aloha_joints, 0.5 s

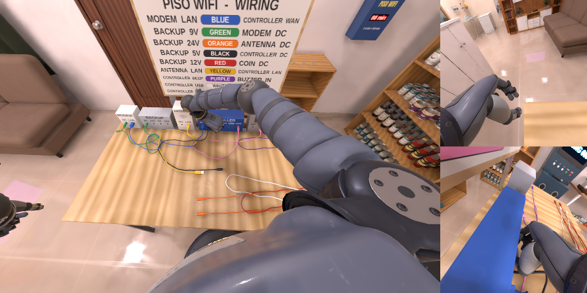R joints 82 11 -121 47 -93 94 -14, 611 -249 35, 14 -9 -99, -58 -82 0, 0, tips 15 41 105, 19 49 108, 7 45 62, -11 43 56, -22 42 51. L joints 91 81 -107 130 -139 93 -35, 444 419 174, 35 -4 -94, -11 -99 0, 22, tips 14 -28 124, 23 -65 125, 7 -66 125, -10 -40 66, -22 -39 59. Torso joints 723. Base. Head -26 54. Camera 116 -32 624, 52 -25 -81, -44 -90 0
[1.590, 1.405, -1.861, 2.276, -2.427, 1.631, -0.619, 0.23, 0.014, -0.028, 0.124, 0.023, -0.065, 0.125, 0.007, -0.066, 0.125, -0.010, -0.040, 0.066, -0.022, -0.039, 0.059, 1.434, 0.197, -2.106, 0.822, -1.618, 1.643, -0.237, 0.00, 0.015, 0.041, 0.105, 0.019, 0.049, 0.108, 0.007, 0.045, 0.062, -0.011, 0.043, 0.056, -0.022, 0.042, 0.051, 0.723, 0.000, 0.000, 0.000, -0.452, 0.948]

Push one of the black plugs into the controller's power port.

[1.590, 1.405, -1.861, 2.275, -2.427, 1.631, -0.619, 0.23, 0.015, -0.028, 0.124, 0.023, -0.065, 0.125, 0.007, -0.066, 0.125, -0.010, -0.040, 0.066, -0.021, -0.039, 0.058, 1.450, 0.226, -2.103, 0.927, -1.615, 1.651, -0.165, 0.00, 0.019, 0.053, 0.098, 0.022, 0.038, 0.099, 0.007, 0.044, 0.063, -0.011, 0.043, 0.056, -0.022, 0.042, 0.051, 0.723, 0.000, 0.000, 0.000, -0.451, 0.948]
